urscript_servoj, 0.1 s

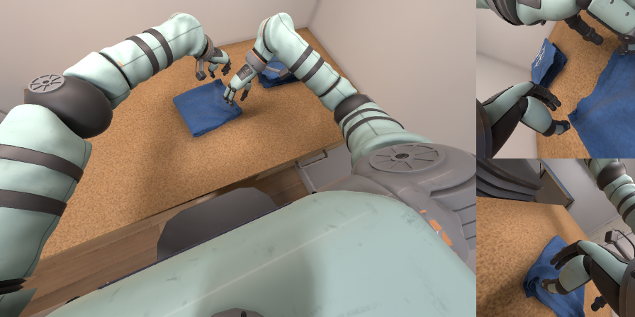R joints 43 49 -23 98 127 -105 -26, 466 -187 869, 0 7 -100, -15 99 7, 29, tips 12 18 104, 18 60 105, 3 61 105. L joints 94 4 -77 40 107 -50 -24, 600 -170 867, 25 4 -97, -14 99 0, 30, tips 12 -18 104, 18 -60 105, 4 -61 105. Torso joints 209. Base. Camera 137 -27 1303, 29 -18 -94, -38 -92 6
servoj([0.7524, 0.8465, -0.3935, 1.7160, 2.2246, -1.8344, -0.4504]) # right
rq_move(162) # right
set_thumb([0.012, 0.018, 0.104]) # right
set_index([0.018, 0.060, 0.105]) # right
set_middle([0.003, 0.061, 0.105]) # right
servoj([1.6437, 0.0745, -1.3421, 0.7025, 1.8742, -0.8729, -0.4138]) # left
rq_move(161) # left
set_thumb([0.012, -0.018, 0.104]) # left
set_index([0.018, -0.060, 0.105]) # left
set_middle([0.004, -0.061, 0.105]) # left
set_torso([0.209])
set_base([0.000, 0.000, 0.0000])

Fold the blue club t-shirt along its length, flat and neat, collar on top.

servoj([0.7508, 0.8454, -0.3939, 1.7178, 2.2228, -1.8331, -0.4498]) # right
set_thumb([0.013, 0.018, 0.104]) # right
servoj([1.6430, 0.0768, -1.3430, 0.7063, 1.8729, -0.8719, -0.4115]) # left
rq_move(162) # left
set_index([0.018, -0.060, 0.106]) # left
